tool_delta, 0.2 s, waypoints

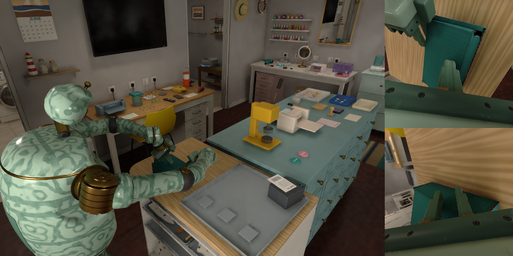R -34 789 1125, -43 67 61, 55 73 -41, 26. L -132 707 1052, 32 91 28, -67 42 -61, 0. Base. Camera 844, -1 44 90, 100 3 0

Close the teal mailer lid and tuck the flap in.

R500500500 L501521538489501500500 B500500500
